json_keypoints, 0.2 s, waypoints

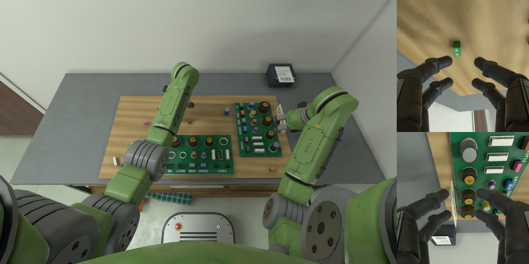R 468 -340 145, 34 0 -94, -1 100 0, 37, tips 18 -27 146, 18 26 146, -18 26 147, -18 -26 147. L 609 144 79, 17 40 -90, -91 42 1, 30, tips 18 23 147, 18 -23 147, -18 -23 146, -18 22 146. Base. Head 0 60. Camera 100 -1 741, 50 0 -87, 0 -100 0
{"right": {"points": [427.1, -340.1, 257.5, 468.3, -368.4, 144.7, 468.0, -311.2, 144.7], "thumb": [18.5, -26.8, 146.5], "index": [18.4, 26.4, 146.4], "middle": [-18.4, 26.3, 146.9], "ring": [-18.4, -26.4, 146.5]}, "left": {"points": [588.2, 96.6, 187.3, 585.9, 154.8, 79.4, 631.3, 133.9, 78.8], "thumb": [17.9, 23.1, 146.5], "index": [18.4, -22.9, 146.6], "middle": [-18.4, -22.7, 146.3], "ring": [-18.4, 22.4, 146.2]}, "base": [0.0, 0.0, 0.000], "head": [0.002, 1.049]}

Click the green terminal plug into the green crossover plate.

{"right": {"points": [427.2, -340.2, 257.2, 468.4, -368.4, 144.4, 468.0, -311.3, 144.4], "index": [18.4, 26.0, 146.4], "middle": [-18.4, 26.1, 146.9], "ring": [-18.4, -26.0, 146.7]}, "left": {"points": [606.0, 106.1, 172.3, 604.3, 164.2, 64.4, 649.7, 143.5, 64.1], "thumb": [18.0, 23.2, 146.6], "index": [18.4, -23.4, 146.1], "middle": [-18.4, -22.5, 146.4], "ring": [-18.4, 22.6, 146.3]}}
